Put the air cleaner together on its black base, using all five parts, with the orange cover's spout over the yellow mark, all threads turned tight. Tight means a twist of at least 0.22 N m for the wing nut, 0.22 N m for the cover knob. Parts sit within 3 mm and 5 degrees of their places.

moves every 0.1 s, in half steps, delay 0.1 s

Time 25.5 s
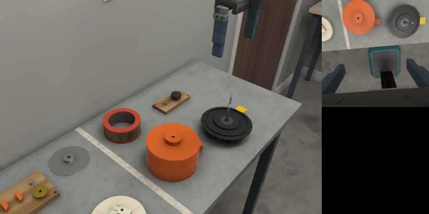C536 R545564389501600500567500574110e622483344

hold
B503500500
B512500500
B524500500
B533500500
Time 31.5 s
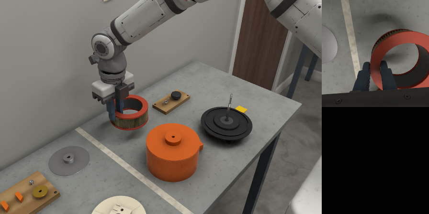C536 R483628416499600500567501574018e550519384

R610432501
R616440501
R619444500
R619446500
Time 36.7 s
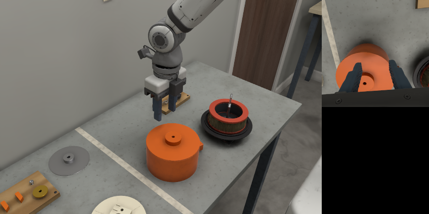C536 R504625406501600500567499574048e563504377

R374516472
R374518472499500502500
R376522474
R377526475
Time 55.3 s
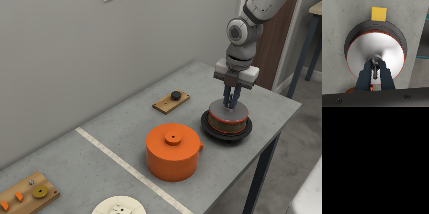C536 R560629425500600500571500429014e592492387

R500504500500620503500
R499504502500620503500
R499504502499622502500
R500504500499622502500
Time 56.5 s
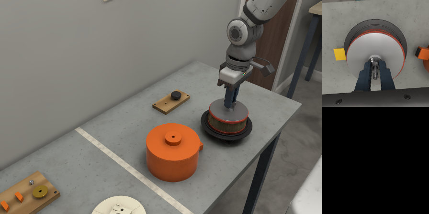C536 R560629426500600500435500424021e592492387

hold
R500498500
hold
R500500500502494501500
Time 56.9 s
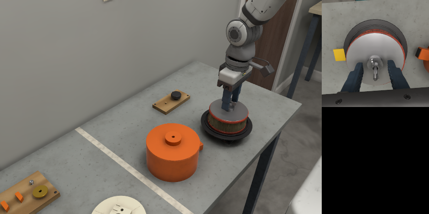C536 R560629426500600500435500424046e591492387

R500500500502454501500
R500500500500410500500
R499498502501386498500
R500500500501382498500
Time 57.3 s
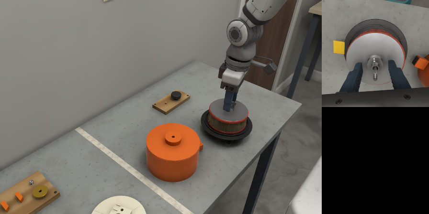C536 R560629426500600500472500404046e592492387

R501500498500380500500
R501500498500380500500
R500500500501382498500
R500498500501382498500
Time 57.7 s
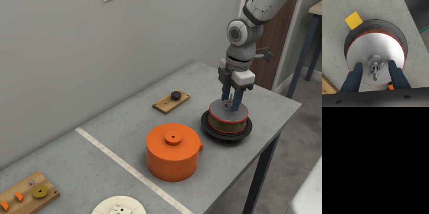C536 R560629426500600500553500415046e592492387

R500498500501380498500
R500500500500380500500
R500500500500382500500
R500500500501382498500
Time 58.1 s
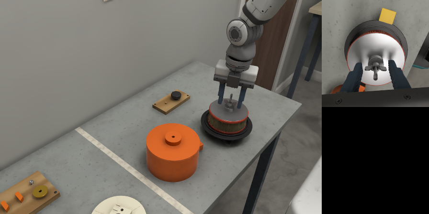C536 R560629425500600500599500484046e592492387

R500500500501380498500
R500500500501380498500
R500500500500382500500
R500498500500382500500
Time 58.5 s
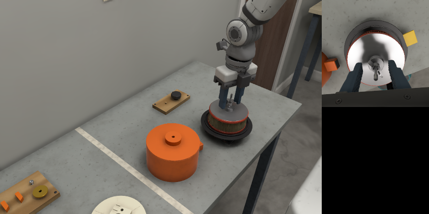C536 R559629426500600500577500564046e592492387

R500498500501380498500
R502500501501380498500
R500500500501382498500
R500500500500382500500
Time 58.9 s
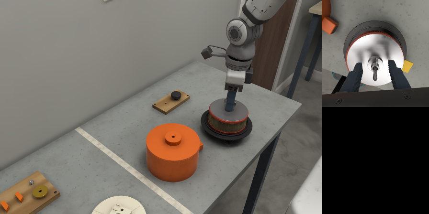C536 R560629426500600500493500600046e592492387

R500500500500380500500
R501500498501380498500
R500500500503382500500
R500498500502382501500
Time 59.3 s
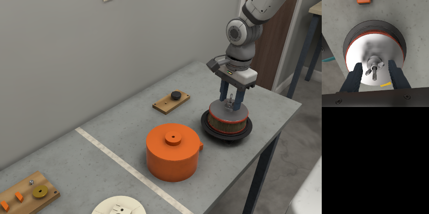C536 R560629426500600500427500568046e591492387

R502498501500380500500
R500500500501380498500
R500500500501382498500
R501500498501390498462
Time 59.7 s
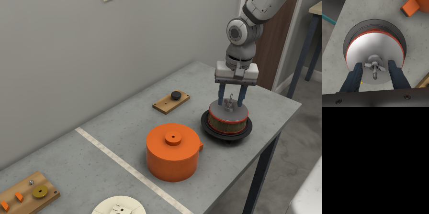C536 R559629426500600500401500490046e592492387

R500498500500428500500
R500500500500470500500
R500500500
hold
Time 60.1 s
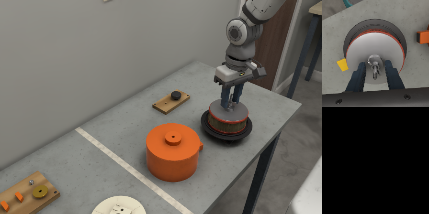C536 R560629426500600500414500449025e592492387

hold
hold
hold
R500500500500508500500
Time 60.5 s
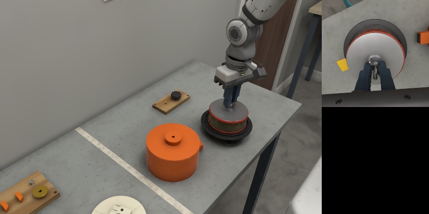C536 R560629426500600500414500450014e592492387

R500500500500548500500
R500500500499592502500
R500500500499614502500
R500500500499618502500
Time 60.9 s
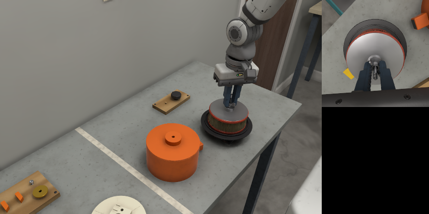C536 R560629426500600500401500511014e592492387

R500500500499618502500
R498500499499620502500
R498500499499620502500
R498500499499620502500
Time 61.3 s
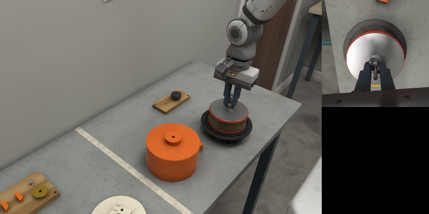C536 R560629426500600500434500575014e592492387

R497500500499618502500
R497500500499618502500
R497500500499620502500
R497500500499620502500
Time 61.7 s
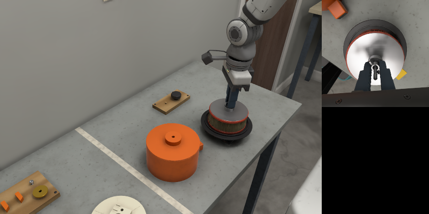C536 R560629425500600500513500599014e592492387

R497500500499620502500
R497500500499618502500
R499500502500618503500
R499500502500620503500
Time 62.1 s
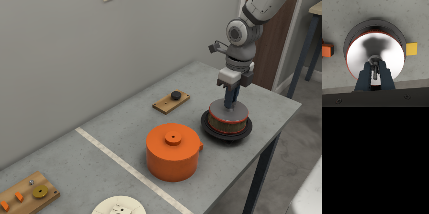C536 R560629425500600500588500547014e592492387

R499500502499620502500
R499500502499620502500
R499500502499620502500
R499500502500618500500
